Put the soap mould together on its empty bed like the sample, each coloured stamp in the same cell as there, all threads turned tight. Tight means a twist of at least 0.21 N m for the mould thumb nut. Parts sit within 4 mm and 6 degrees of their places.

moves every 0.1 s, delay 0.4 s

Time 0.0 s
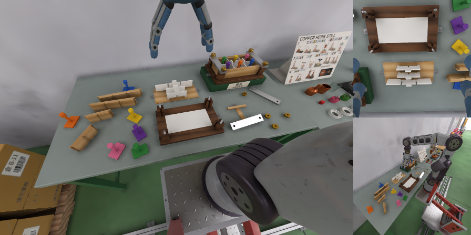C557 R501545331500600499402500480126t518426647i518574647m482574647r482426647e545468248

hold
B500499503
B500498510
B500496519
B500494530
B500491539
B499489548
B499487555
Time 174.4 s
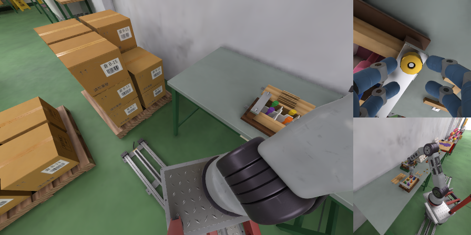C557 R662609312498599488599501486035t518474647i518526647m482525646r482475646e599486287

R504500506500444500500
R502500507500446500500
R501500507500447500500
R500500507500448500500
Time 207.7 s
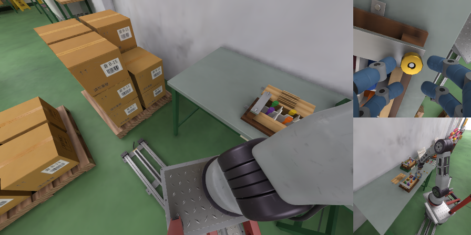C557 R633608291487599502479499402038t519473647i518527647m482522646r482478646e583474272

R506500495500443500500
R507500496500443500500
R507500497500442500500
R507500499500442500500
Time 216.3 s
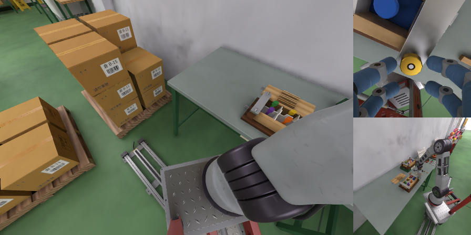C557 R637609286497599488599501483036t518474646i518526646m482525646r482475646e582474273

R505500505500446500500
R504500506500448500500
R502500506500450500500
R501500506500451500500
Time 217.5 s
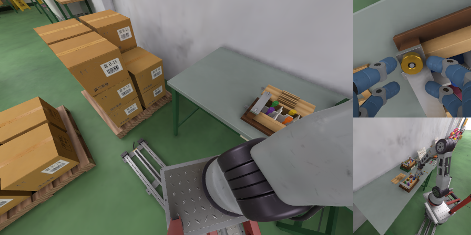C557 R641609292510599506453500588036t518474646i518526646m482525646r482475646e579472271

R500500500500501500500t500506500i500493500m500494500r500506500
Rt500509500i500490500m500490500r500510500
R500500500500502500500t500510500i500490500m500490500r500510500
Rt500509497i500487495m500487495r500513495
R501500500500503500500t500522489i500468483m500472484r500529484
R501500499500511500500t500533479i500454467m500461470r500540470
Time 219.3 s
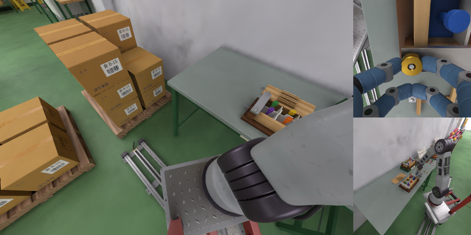C557 R640609287506599490582500558020t518482645i518518646m482505641r482495641e580473273

R493500502500555500500t500521491i500470485m500484491r500516491
R494500503500554500500t500524489i500465482m500480488r500521488
R495499504501554500500t501527486i500461477m500476484r500525484
R495500505501555500500t501527487i500462478m500476485r500524485
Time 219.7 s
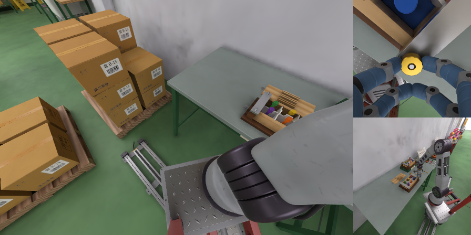C557 R637609286498599488599500489020t518482646i518518646m482505642r482495642e581473273

R496500506500555500500t501520491i500470485m500484491r500516491
R498499507500554500500
R500500507500554500500t501523489i499465482m500480488r500520488
R500500506500543500500t501527486i499461477m500476484r500525484
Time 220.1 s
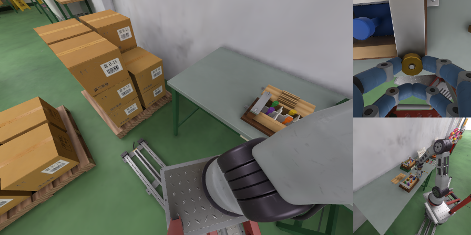C557 R634609288489599494551500414019t518483646i518518646m482505642r482495642e583474272

R500500503500522500500t501531483i499457473m500472480r500529480
Rt500532481i499453468m500468476r500532476
Rt500533480i499452466m500467474r500533474
hold
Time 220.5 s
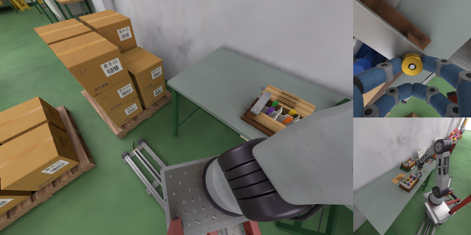C557 R634609291488599501485500401020t518482646i518518646m482505642r482495642e583474272

Rt500517492i500472487m500482489r500519489
Rt500499500i500500501m500500501r500500501
hold
R496501501t500499500i500500499m500501500r500499500
Ri500499499
Rt500500499i500499499m500500499r500500499
R499500500t500496500i500502499m500504500r500496500
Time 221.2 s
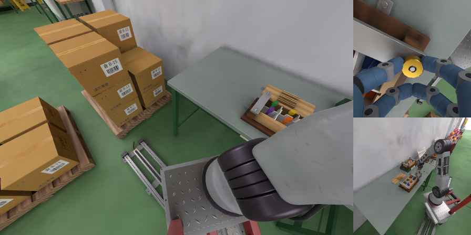C557 R634609291488599503474500403019t518483645i518518646m482505642r482495642e583474271

R499499500t500490500i500507499m500515502r500485502
R500495499500498500500t500484501i500512500m500520504r500480504
R502491497500497500500t500489501m500519503r500480503
R508489490500492500500t500495501i500505501m500513502r500487502
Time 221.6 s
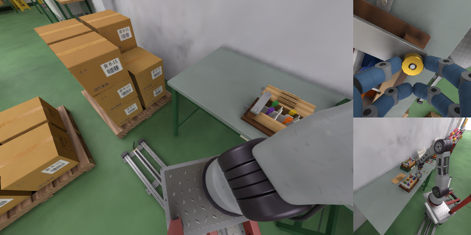C557 R633609291488599503474500403025t519481645i518522647m482507642r482493643e583474272

R515487481500484500500t500501500m500507501r500493501
R522488471500476500500m500504501
R529492462500468500500t500501500r500498500
R534497456500463500500
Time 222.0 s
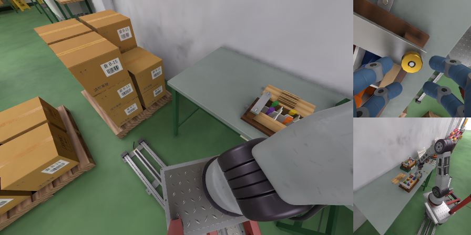C557 R634607291488599503476500403048t519467646i518531646m482524645r482476646e582473271

R536501453500460500500
R536504452499459500500
R536507452499459500500
R535510453499459499500
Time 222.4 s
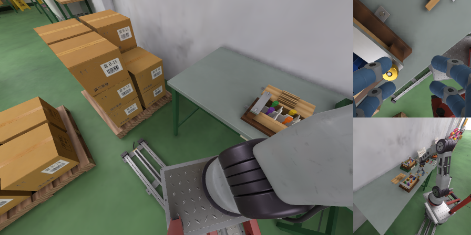C557 R645602276487599498518501402048t519468646i518532647m482531647r482469647e586475265

R535512453500460499500
R534515454500461500500
R533520456499462500500
R529523462499467499500
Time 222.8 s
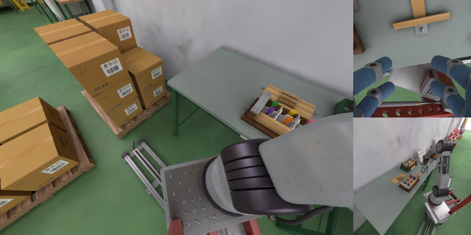C557 R661604256490599492571501430048t519468646i518532647m482532647r482468646e597480259

R523524470500474499500
R515522480500482499500
R508518490499490499500
R503512496
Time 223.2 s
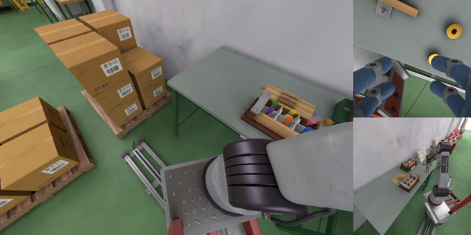C557 R675612236496599489598502479048t519468646i518532647m482532647r482468646e608488250

hold
R500501500500500500500
hold
hold
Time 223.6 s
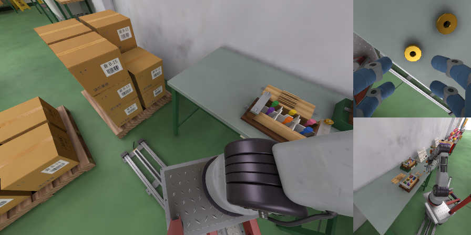C557 R681620229499599488600501502048t519468646i518532647m482532647r482468646e613493247

R500507500500499500500t500503500i500496500m500496500r500503500
R500515500500498500500t500507500i500493500m500493500r500507500
R500518500500498500500t500510500i500490500m500490500r500510500
R501516500500498500500t500511500i500488500m500489500r500511500
R500510501t500511500i500489500m500489500r500511500
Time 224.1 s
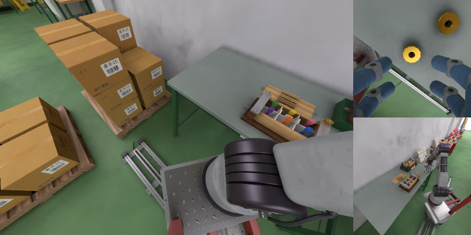C557 R681621228500599488600501502048t519468646i518532647m482532647r482468646e614493247

Rt500504499i500493498m500493498r500506499
Rt500508497i500485495m500487495r500512496
R500502500t500514493i500476489m500481491r500519491
Rt500516493i500476489m500482491r500519491
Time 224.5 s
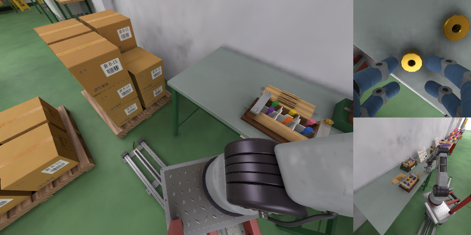C557 R681628228500599488600501505030t519478646i518523647m482523647r482477646e617497246

Rt500518493i500474489m500486494r500514494
R499499500i500475490m500490496
R499494502500499500500
R499487505500497500500
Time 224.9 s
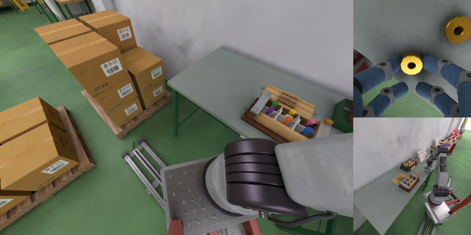C557 R682629228500599488600501506022t519481646i518519646m482506641r482493642e618497246

R494479512500490500500
R488474521500482500500
R481472532500474500500
R476474541500466500500
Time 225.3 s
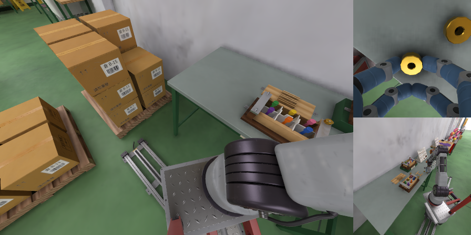C557 R681627229500599488600501507022t519481646i518519646m482505642r482494642e616495247

R472476546500461500500
R470479548501460501500
R469482548501459501500
R467485548500457501500
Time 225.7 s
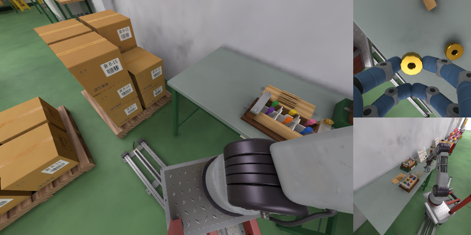C557 R676618238503599488595501531022t519481646i518519646m482505642r482494642e608488252

R466486548500457500500
R465487548501457500500
R464488547501456501500
R463490547500456501500
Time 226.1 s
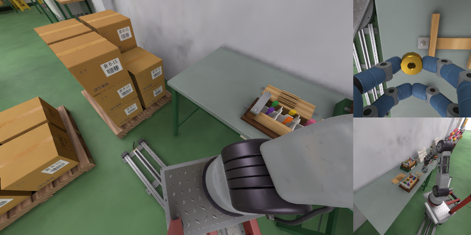C557 R662607261509599493554500584022t519481646i518519646m482505642r482494642e589476262

R462491546500456501500
R462492546501456501500
R461493545501456501500
R460494545501456501500
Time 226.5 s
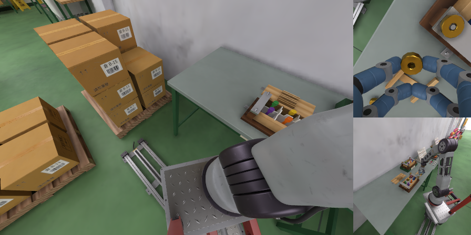C557 R648602279512599500499500600022t519481646i518519646m482505642r482494642e577471266

R459495544501456501500
R458496543501456501500
R457498542500456501500
R457499542500456501500
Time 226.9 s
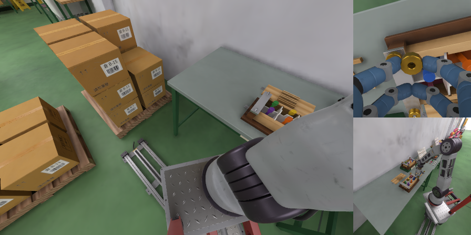C557 R629599301508599507431500573022t519481646i518519646m482505642r482494642e563468269

R457501541501457501500
R459504538501460501500
R465507531501466501500
R473510524501474501500
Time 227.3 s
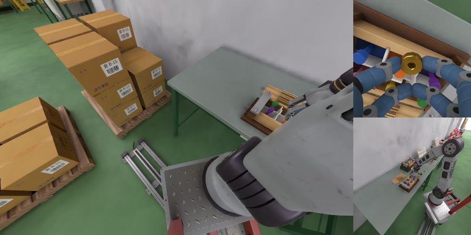C557 R613597317503599510403500523022t519481646i518519646m482505642r482494642e558467271

R483511516500483500500
R491510509500491500500
R497506503
hold
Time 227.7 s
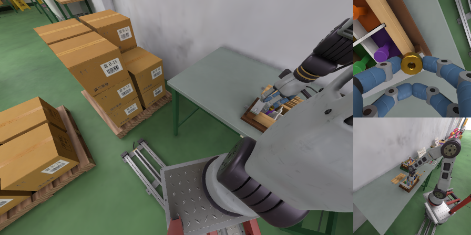C557 R595599333496599510406499465022t519481646i518519646m482505642r482494642e557468276

hold
hold
R500501501
R500502501500500499500
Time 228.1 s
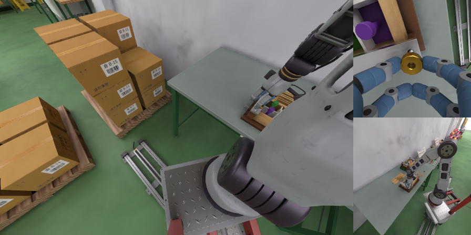C557 R590603337494599509414499449022t519481646i518519646m482505642r482494642e558469281

R500503500
R500503500500500499500
R500503500
R500503500
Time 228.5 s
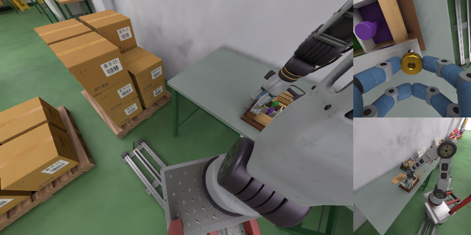C557 R590603337494599509414500450022t519481646i518519646m482505642r482494642e559469281

R500505500
R500507500
R500508500
R500507500
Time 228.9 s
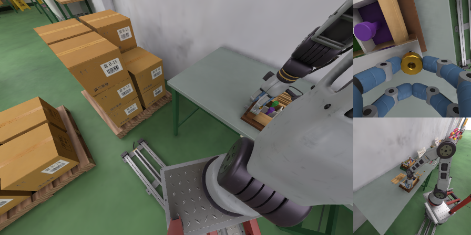C557 R590605337495599509414501450022t519481646i518519646m482505642r482494642e559469282

R500504500500501500500
R500502501500504500500
R502500501500514500500
R503500502500525500500
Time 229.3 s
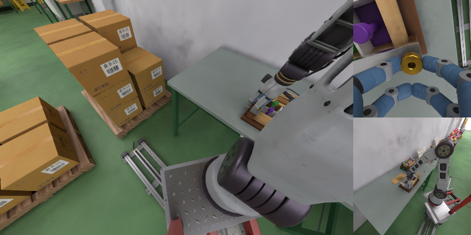C557 R590608337495599509414501450021t519482646i518519646m482505642r482494642e561470284

R505501502500537500500
R507500501500545500500
R507500500500549500500
R507501499500550500500
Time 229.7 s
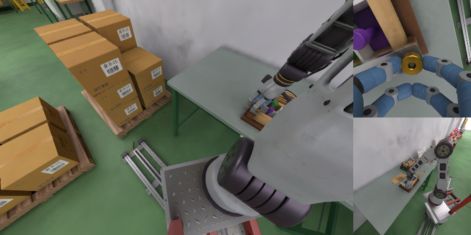C557 R591608337497599510407500463021t519482646i518519646m482505642r482494642e561470285

R506500497499550500500
R506500496499550500500
R505501495500550500500
R504500494500551499500
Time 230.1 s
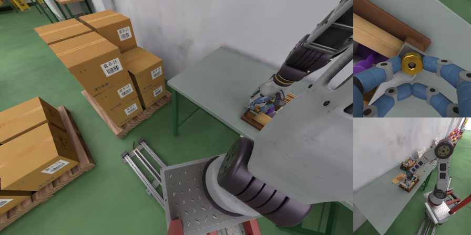C557 R594608338503600509404501529021t519482646i518519646m482505642r482494642e560470285

R503500494500552499500
R502500493500554500500
R500500492500556500500
R499501493500557500500
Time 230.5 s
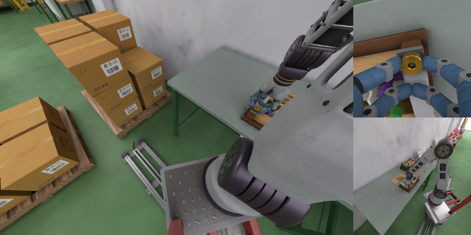C557 R596608336509600503449501586021t519482646i518519646m482505642r482494642e560470285

R497500493500557500500
R496500494500557500500
R494501495500558500500
R493500496500558500500
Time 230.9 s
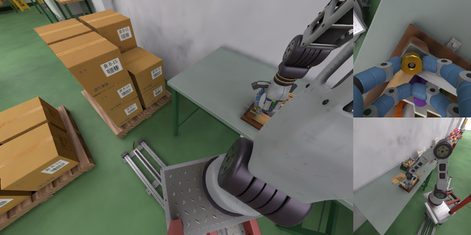C557 R596608332509599495528502596021t519482646i518519646m482505642r482494642e560470286

R493500498500557500500
R492500500500557500500
R492500501500557500500
R493500503500557500500
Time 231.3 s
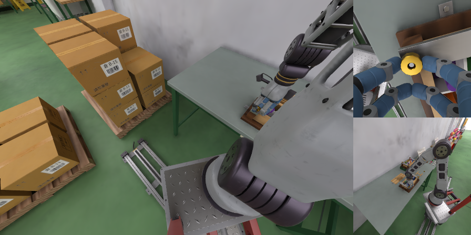C557 R594608330502599490591502541021t518482646i518518646m482505642r482494642e561471287

R494500504500557500500
R495500506500557500500
R496500507500557500500
R497500508500557500500
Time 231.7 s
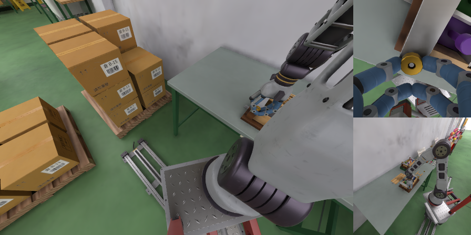C557 R590608330494599491591501458021t518482646i518518646m482505642r482494642e562471287

R499500508500557500500
R501500508500557500500
R502500508500554500500
R502500505500535500500
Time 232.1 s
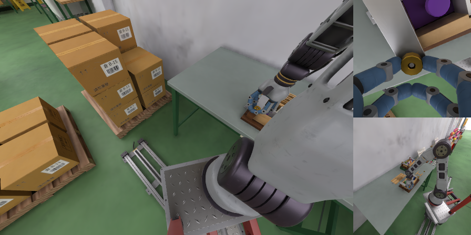C557 R588608332489599498527501404021t518482646i518519646m482505642r482494642e562471287

R501500502500513500500
hold
hold
Rt500509497i500485495m500494498r500506498
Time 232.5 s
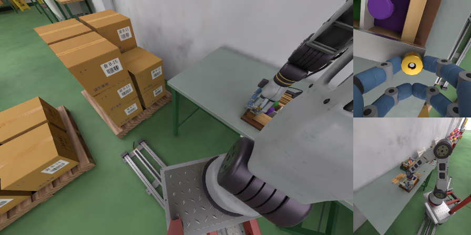C557 R589608336491599505450500413021t518482646i518519646m482505642r482494642e562470286

R500500500500499500500t500501500i500498500m500499500r500501500
R500500500500498500500t500499500i500501500m500501500r500499500
R500500500501497501500
R499500499500492501500t500499499i500500499m500501499r500499499
R499500497500483501500
R499500495500465501500t500496500i500503500m500504500r500496500
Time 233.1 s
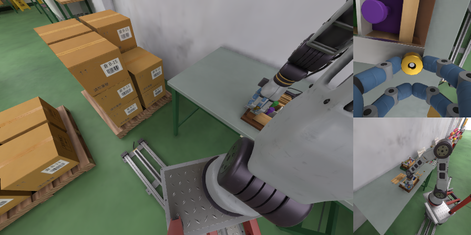C557 R589608336491599506446500416022t518481646i518519647m482506642r482493642e561470285

R499499493500450501500t500493500i500506500m500513503r500488503
R500499493499443500500m500515504r500486504
R501500492500442500500t500497501i500502500m500513504r500488504
R503500493500442500500t500501500m500508502r500492502
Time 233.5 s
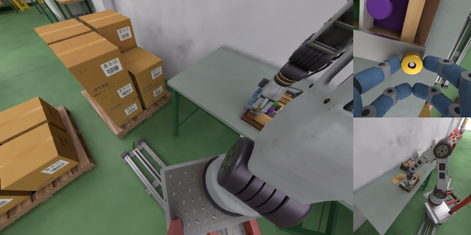C557 R588608335489599505458500409026t518479646i518521646m482507642r482492642e562470286

R505500494500442500500m500505501
R506500495500442500500
R506500496500442500500
R507500498500442500500
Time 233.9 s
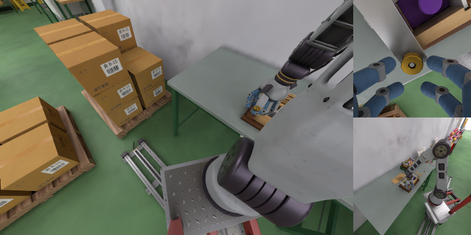C557 R588608332488599495537500407038t518473646i518526647m482520645r482479645e563471287

R508500500500442500500r500499500
R508500501500441500500
R507500503500441499500
R506500504500442499500
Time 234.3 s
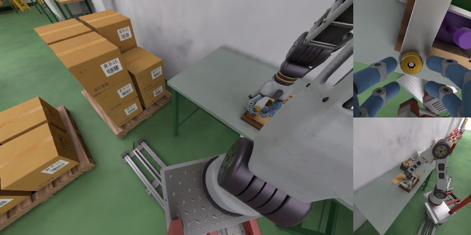C557 R591608329496599488595500469035t518474646i518526647m482525646r482475646e562471288

R505500505500442500500
R504500507500442500500
R502500507500443500500
R500500507500445500500
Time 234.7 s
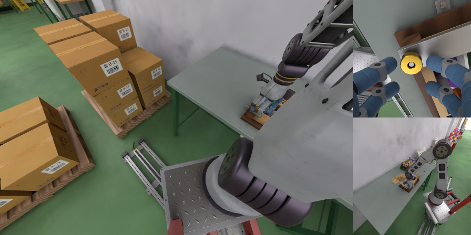C557 R595608330506599490584500554035t518474646i518525647m482525646r482475646e561471287

R500500507500448500500
R499500506500450500500
R497500505500452500500
R496500505500453500500
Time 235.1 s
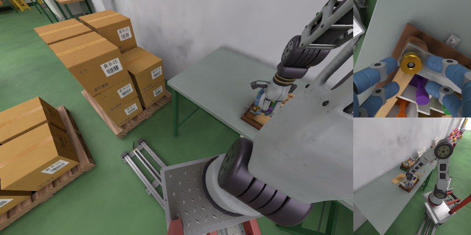C557 R596608333512599498514500599035t518474646i518525647m482525646r482475646e559470286

R495500504500453500500
R495500504500453500500
R495500503500453500500
R494500501500453500500
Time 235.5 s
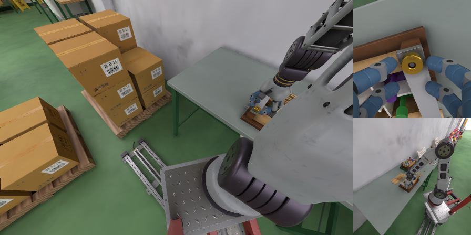C557 R596608336509599507442500581035t518474646i518525647m482525646r482475646e559470284

R494499500500459500500
R497500500500476500500
hold
R500500500
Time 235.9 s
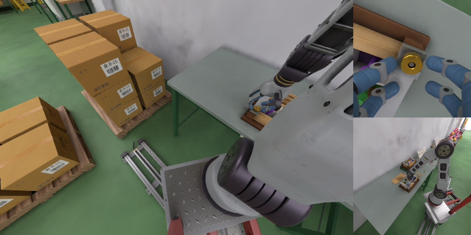C557 R593608338502599511403500525035t518474646i518525647m482525646r482475646e560470284

hold
Rt500501500i500498500m500499500r500502500
Rt500505500i500494500m500495500r500505500
R500500500500501500500t500508500i500491500m500492500r500509500
